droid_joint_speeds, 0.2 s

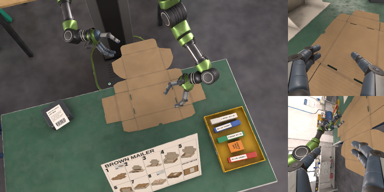R joints 1 -41 114 118 -76 45, 301 -22 981, 58 76 -29, 10 -41 -91, 79, tips 0 -49 146, 12 47 147, -12 47 147. L joints 19 29 45 45 -114 -16, 602 207 849, 36 -72 -59, -92 -38 -9, 78, tips 0 48 146, 12 -47 147, -12 -47 147. Torso joints 684. Base. Camera 1084 -5 2210, -36 5 -93, 24 97 -4

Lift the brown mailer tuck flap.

[0.19, 0.16, -0.53, -0.56, -0.67, 0.06, 0.37, 0.000, 0.000, 0.000, 0.000, 0.000, 0.000, 0.000, 0.000, 0.000, 0.00, 0.00, 0.00, 0.00, 0.00, 0.00, 0.38, 0.000, 0.000, 0.000, 0.000, 0.000, 0.000, 0.000, 0.000, 0.000, 0.000, 0.000, 0.000, 0.00]
